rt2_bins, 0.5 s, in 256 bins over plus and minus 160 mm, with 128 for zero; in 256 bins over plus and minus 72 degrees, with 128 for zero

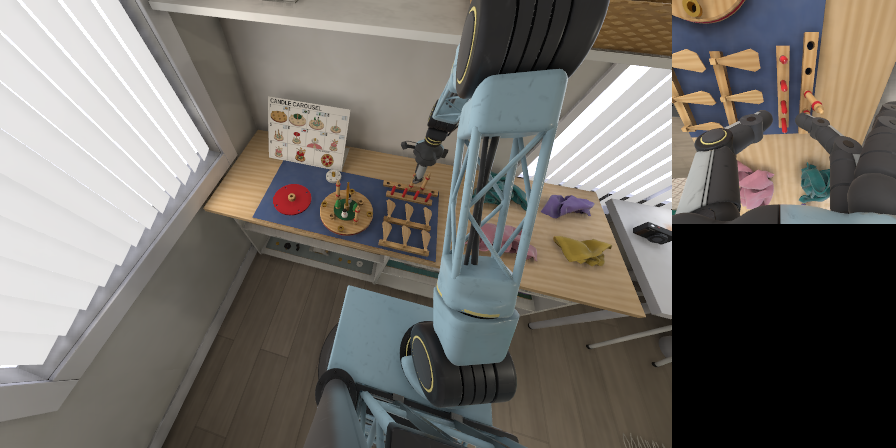R 735 64 189, 5 0 -100, 100 -6 5, 31, tips 0 -28 176, 30 123 158, 0 26 178, -30 124 157. Base. Camera 5 222 898, 49 13 -86, 26 -96 0

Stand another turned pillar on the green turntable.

0 178 80 106 127 128 134 204 128 128 128 128 128 128 128 128 128 128 128 128 128 128 128
